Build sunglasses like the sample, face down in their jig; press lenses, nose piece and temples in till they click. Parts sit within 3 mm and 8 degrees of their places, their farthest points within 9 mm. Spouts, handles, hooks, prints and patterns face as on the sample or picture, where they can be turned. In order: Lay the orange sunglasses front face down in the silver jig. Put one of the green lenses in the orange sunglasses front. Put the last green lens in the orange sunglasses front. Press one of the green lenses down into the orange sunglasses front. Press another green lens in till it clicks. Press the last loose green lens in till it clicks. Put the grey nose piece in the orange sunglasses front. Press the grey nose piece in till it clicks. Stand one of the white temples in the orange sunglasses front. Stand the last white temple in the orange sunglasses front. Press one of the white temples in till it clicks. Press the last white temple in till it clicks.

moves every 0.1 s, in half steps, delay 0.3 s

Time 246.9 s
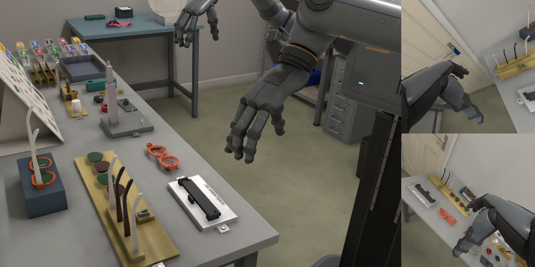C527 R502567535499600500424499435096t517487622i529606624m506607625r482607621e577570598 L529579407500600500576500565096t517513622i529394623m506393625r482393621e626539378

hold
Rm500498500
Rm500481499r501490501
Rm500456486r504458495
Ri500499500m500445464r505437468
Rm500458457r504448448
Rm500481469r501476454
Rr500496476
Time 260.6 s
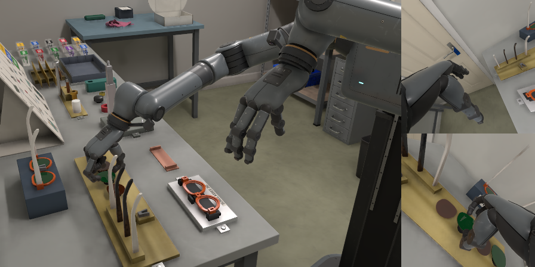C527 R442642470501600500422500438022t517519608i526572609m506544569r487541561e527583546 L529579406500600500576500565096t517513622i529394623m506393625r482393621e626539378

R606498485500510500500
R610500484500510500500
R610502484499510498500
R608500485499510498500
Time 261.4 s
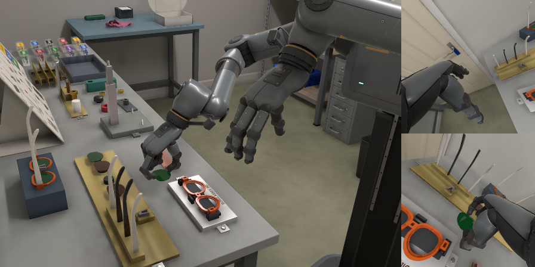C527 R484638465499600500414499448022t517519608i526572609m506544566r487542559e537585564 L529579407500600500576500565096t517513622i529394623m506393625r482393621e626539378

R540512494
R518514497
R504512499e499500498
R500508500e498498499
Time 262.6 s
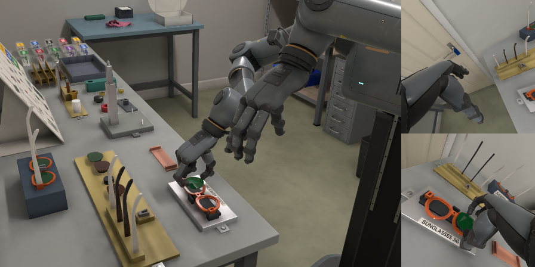C527 R500643463498600499410498457022t517519608i526572609m506544566r487542559e541591564 L529579407500600500576500565096t517513622i529394623m506393625r482393621e626539378

R500502500
hold
hold
Rt501503500i500496499r500501499
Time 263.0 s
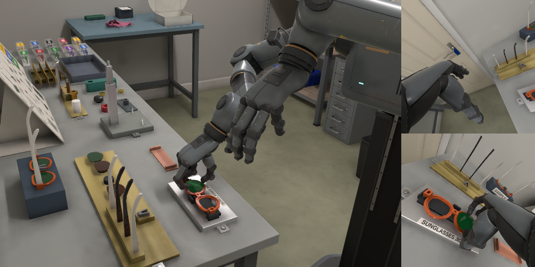C527 R499644463497600499409497459022t517519608i526572609m506544566r487542559e541592564 L529579407500600500576500565096t517513622i529394623m506393625r482393621e626539378

Rt500501500i500499500r500500499
Rt500499500i500501500r500499500
Rt500498500i500502500r500499501
Rt500497500i500503500
Rt500496500i500505500m500500504r500500503
Rm500500506r500499505
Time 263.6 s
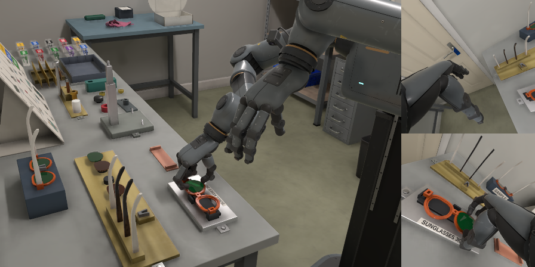C527 R499644463497600499409497459022t517519608i526572609m506544566r487542558e541592563 L529579407500600500576500565096t517513622i529394623m506393625r482393621e626539378

Rm500500506r500499506
R500496500t501500500m500500505
R500484500r500500503
R495470504m500500502
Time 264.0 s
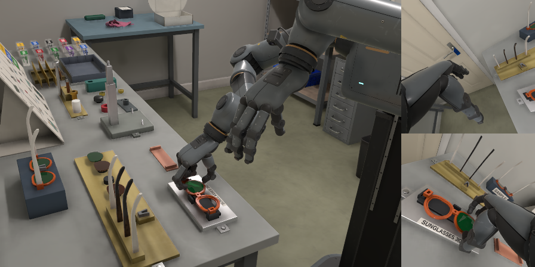C527 R499644463497600499409497459029t516515608i527577609m506544569r487541561e541592564 L529579407500600500576500565096t517513622i529394623m506393625r482393621e626539378

R476472511
R454482522m500500501
R429490536500498500500
R415494544499496498500e491458519
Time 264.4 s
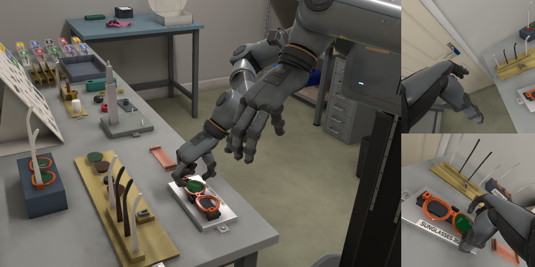C527 R498640464497600499409497459029t517515608i527578609m506544574r487540566e540590564 L529579407500600500576500565096t517513622i529394623m506393625r482393621e626539378

R405494547
R404492547500498500500
R405496547500498500500
R405494547500498500500
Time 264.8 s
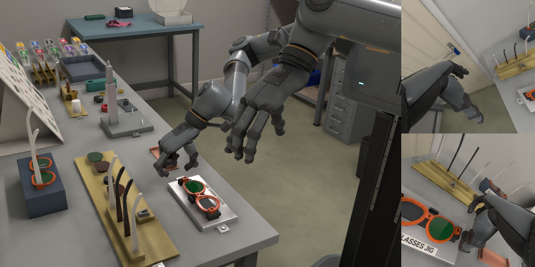C527 R485638470498600500409498458029t517515608i527578609m506544575r487540566e539584567 L529579407500600500576500565096t517513622i529394623m506393625r482393621e626539378

R405494547500498500500
R404494549500498500500
R404496549500498500500
R405496547500498500500
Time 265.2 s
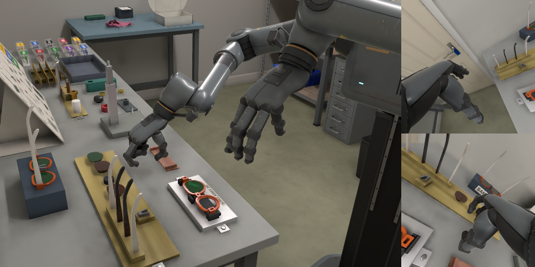C527 R462637481499600499410499456029t517515608i527578609m506544575r487540566e536578567 L529579407500600500576500565096t517513622i529394623m506393625r482393621e626539378

R407496546502498499500
R411496545
R427504536501498502500
R449516526
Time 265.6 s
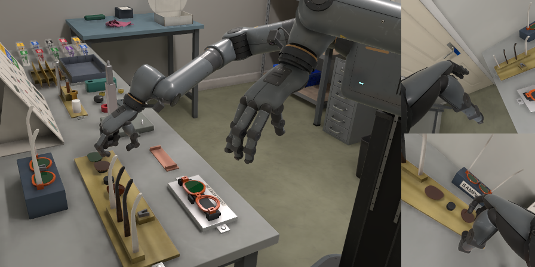C527 R441636492500600499411500454029t517515608i527578609m506544575r487540566e531577560 L529579407500600500576500565096t517513622i529394623m506393625r482393621e626539378

R475518514
R493514504
R500508500
R500506500
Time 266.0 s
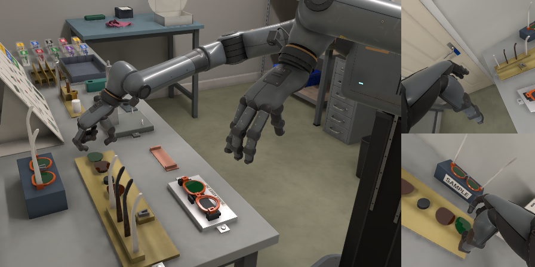C527 R427638499500600500412500453029t517515608i527578609m506544575r487540566e528579551 L529579407500600500576500565096t517513622i529394623m506393625r482393621e626539378

hold
hold
hold
hold
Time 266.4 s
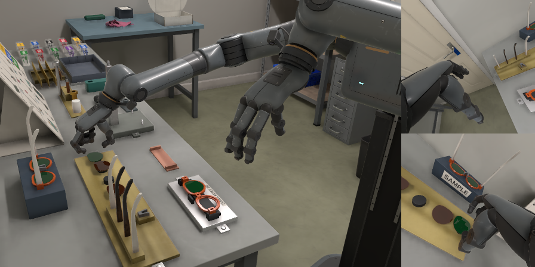C527 R426640499499600500412499453029t517515608i527578609m506544575r487540566e528579550 L529579407500600500576500565096t517513622i529394623m506393625r482393621e626539378

R502510501
R502524501499502498500
R502528501
R500522500
hold
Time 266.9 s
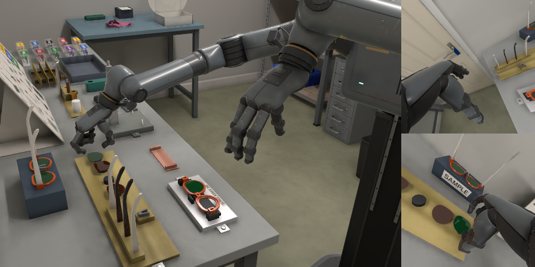C527 R426641499499600500412499453029t517515608i527578609m506544575r487540566e528580550 L529579407500600500576500565096t517513622i529394623m506393625r482393621e626539378

hold
hold
R500500500
hold
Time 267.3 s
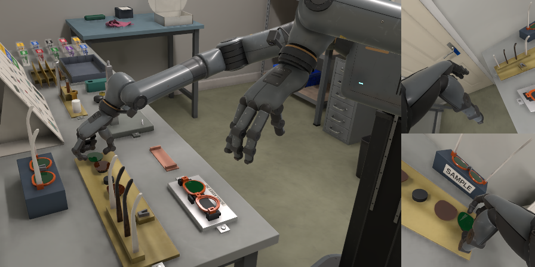C527 R427646499500600500411500454029t517515608i527578609m506544575r487540566e528582549 L529579407500600500576500565096t517513622i529394623m506393625r482393621e626539378

Rt500503500i500498500
Rt500505500i500496500
Ri500495500
Rt500504500i500495500
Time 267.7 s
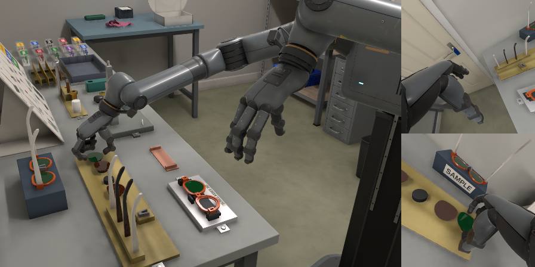C527 R426646499500600500411500454029t517516608i527577609m506544575r487540566e528582549 L529579407500600500576500565096t517513622i529394623m506393625r482393621e626539378

Ri500495500
Rt500498500i500499500
Rt500501499i500497499m500500499r500500499
Rt501503499i500496498m500500497r500500497
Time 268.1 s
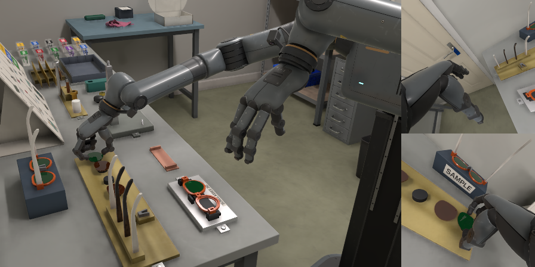C527 R426646499500600500411500454022t517520608i526573609m506544575r487540566e528582549 L529579407500600500576500565096t517513622i529394623m506393625r482393621e626539378

R502498499
R502488499t501504499i500495499m500500497r500500497
R505476496m500500497r500500497
R521468485m500500497r500500497e504480528
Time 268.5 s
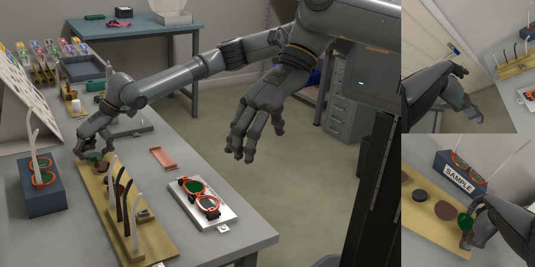C527 R427646499500600500411500454023t517519608i526572609m506544572r487540564e528582549 L529579407500600500576500565096t517513622i529394623m506393625r482393621e626539378

R539466476m500500497r500500497
R560478463
R577490450i500495498m500500497r500501498
R585498443
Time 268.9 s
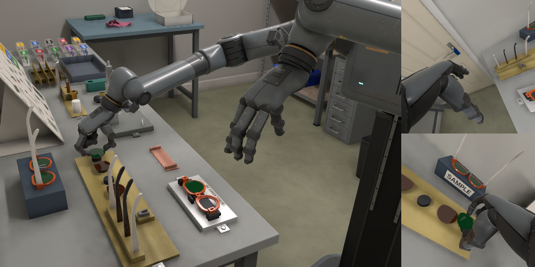C527 R431640496500600500411500454022t517519608i526572610m506544569r487540561e529578554 L529579407500600500576500565096t517513622i529394623m506393625r482393621e626539378

R585500443
R585502443
R586500445499498498500
R588500445
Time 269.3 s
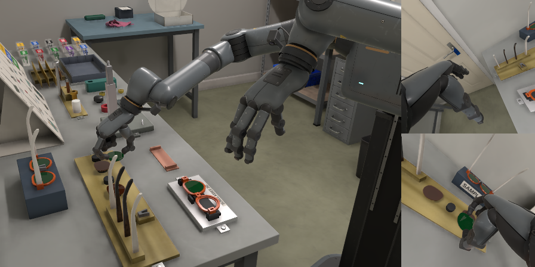C527 R448638485500600500411500454022t517519608i526572610m506544566r487541559e533579562 L529579407500600500576500565096t517513622i529394623m506393625r482393621e626539378

R585500443
R585502443
R585500443e503520489
R586500445e502520485
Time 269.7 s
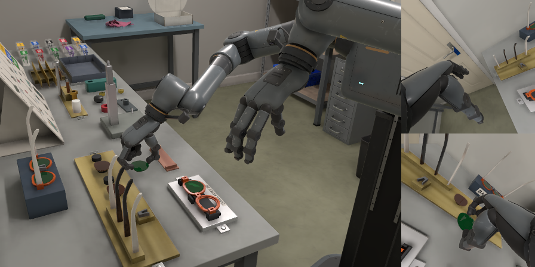C527 R467638473500600500411500454022t517519608i526572610m506544566r487541559e535582563 L529579407500600500576500565096t517513622i529394623m506393625r482393621e626539378

R586500445500498500500e500524479
R585500443
R583500444
R580502447
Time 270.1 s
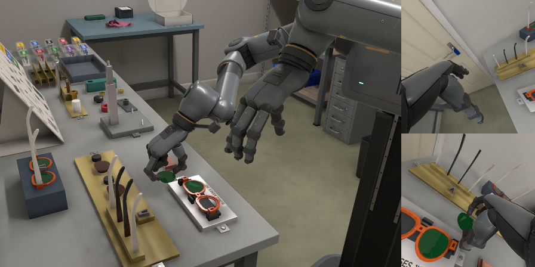C527 R486638461500600500411500454022t517519608i526572610m506544566r487541559e536587560 L529579407500600500576500565096t517513622i529394623m506393625r482393621e626539378

R576502452
R558506464
R537512477
R517512489
